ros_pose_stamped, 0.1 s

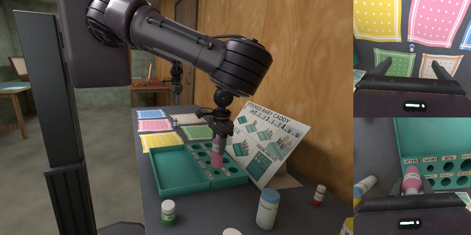R 427 -208 157, -1 0 -100, 18 98 0, 46. L 532 400 202, 0 0 -100, 19 98 0, 110. Base. Camera 2 -699 493, 42 85 -32, 90 -44 1
right_pose: {position: {x: 0.4275, y: -0.2076, z: 0.1571}, orientation: {x: -0.092, y: -0.996, z: 0.001, w: 0.004}}
right_gripper: {position: 0.0456}
left_pose: {position: {x: 0.5322, y: 0.3996, z: 0.2018}, orientation: {x: -0.093, y: -0.996, z: 0.001, w: 0.000}}
left_gripper: {position: 0.1100}
base: {forward: 0.0000, left: 0.0000, turn_left: 0.000}

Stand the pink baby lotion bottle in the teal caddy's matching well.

right_pose: {position: {x: 0.4564, y: -0.1710, z: 0.1584}, orientation: {x: -0.092, y: -0.996, z: -0.001, w: 0.002}}
right_gripper: {position: 0.0408}
left_pose: {position: {x: 0.5320, y: 0.3996, z: 0.2020}, orientation: {x: -0.093, y: -0.996, z: 0.001, w: 0.000}}
